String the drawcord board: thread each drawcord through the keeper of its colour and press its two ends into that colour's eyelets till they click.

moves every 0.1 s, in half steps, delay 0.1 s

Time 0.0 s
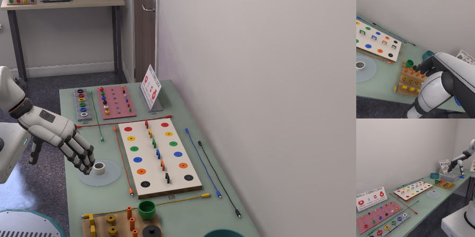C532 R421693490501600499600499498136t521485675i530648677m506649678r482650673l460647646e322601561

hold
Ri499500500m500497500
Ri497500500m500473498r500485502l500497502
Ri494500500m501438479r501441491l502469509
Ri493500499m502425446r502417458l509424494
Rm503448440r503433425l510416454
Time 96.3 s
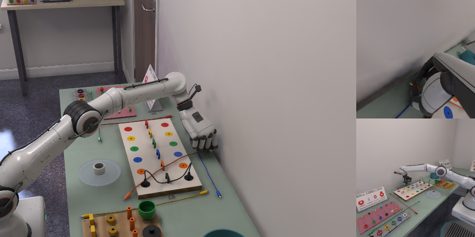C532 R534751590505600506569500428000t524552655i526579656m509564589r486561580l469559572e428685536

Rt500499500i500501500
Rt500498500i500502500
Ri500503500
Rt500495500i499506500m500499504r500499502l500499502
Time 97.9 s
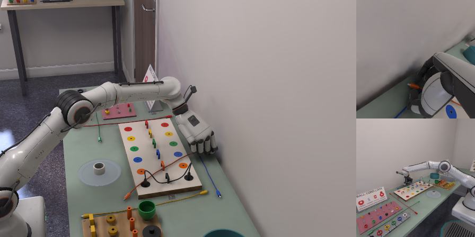C532 R533752589517597516569500428011t524543655i525590657m508562605r486557594l469555584e421670530

R495502494509500490500
hold
R497500497
R499500498500500500500
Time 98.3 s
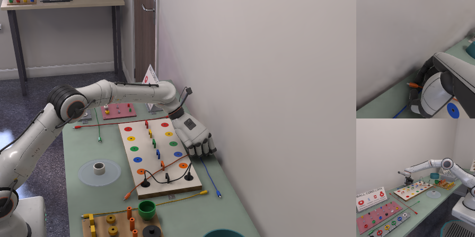C532 R533753589521596520569500428011t525544655i525590657m508562605r486557594l469555584e420667528

R499500498
hold
Rt499505500i500495500
hold
Rt500504500i501495500
Rt500503500i501495500
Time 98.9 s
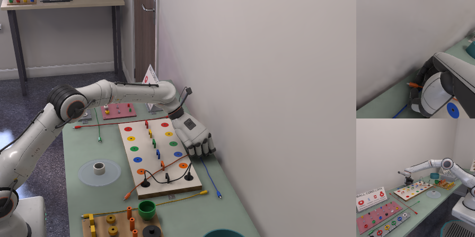C532 R533753589521596520569500428006t524547655i525586657m508562605r486557594l469555584e419667528

Ri500495500
Rt500503500i500495500
Rt500504500i500494500
Rt500504500i501494500
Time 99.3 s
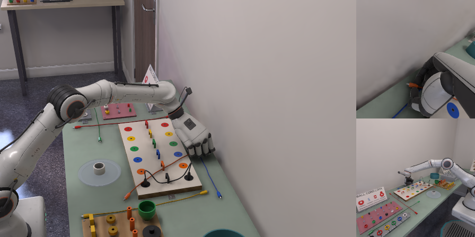C532 R533753589521596520569500428000t525550655i526580657m508562605r486557594l469555584e419667528

Rt500502499i500497498l501500500
Rt501509496i502491495m500500497r500500497l501501497
Rt502515493i503486492m500500495r500500496l501501496
Rt502516493i503485492r500500496
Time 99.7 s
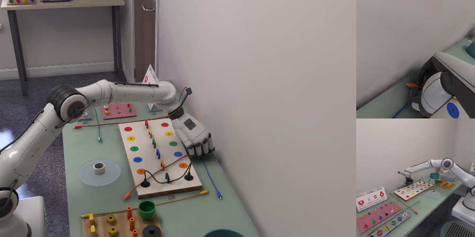C532 R533753589521596520569500428000t525551654i527578657m509562602r486557591l470556582e419667528

R499494498m500500495r500500496l501501496
R499486498m501500496r500500496
R499476498500498500500t501513494i501487493m501500496r500501496l500501497
R497468495498494501500t501508496i500491495m500500496r500501496l500501497
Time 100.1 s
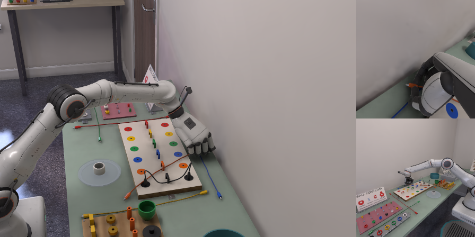C532 R533750589521596520570500428000t524552654i528578657m509562596r486558586l470557577e419666528

R493466488492484506500t501506497i500493496m500500496r499501496l500501497
R489468480486472512500m500500496r499501496l500501497
R487472475481462515500t501507497m500501496l500501497
R484474470476456516500t501509496i501492496r500502498
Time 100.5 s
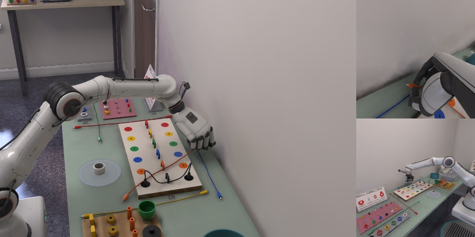C532 R530744585510599513582499443000t524551655i526578657m509562591r486559581l469559573e417662524

R482474469471452514500t501511496i501490495m500502498r500502498
R482476469469452511500t502512495i502489494
R482478469468454509500t502513494i503488493r499501499
R480480469467456506500t502514493i503486492
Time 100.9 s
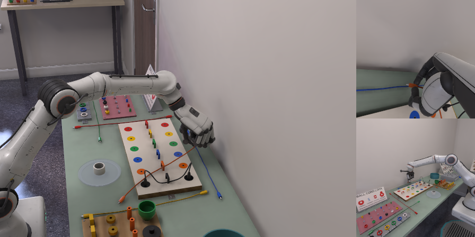C532 R526740578500600494596498473000t524551655i526578657m509564589r486560580l469559572e416658521

R478484470465458504500t502515493
R476488468462460501500
R475492465457464497500
R475496467456468495500
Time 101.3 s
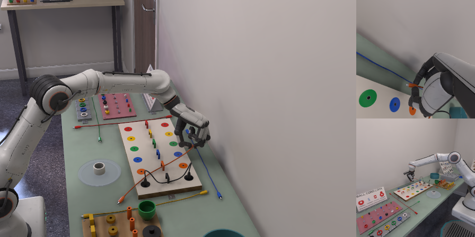C532 R522737570505594466600497505000t524552654i527578657m509564589r485560580l469559572e411654518

R473498466452472492500t502513494i502487493r500501499
R471502464452474487500t502512494i502488493
R472506462452476485500t502513494i502487493
R472508462453476483500t503515493i502485492
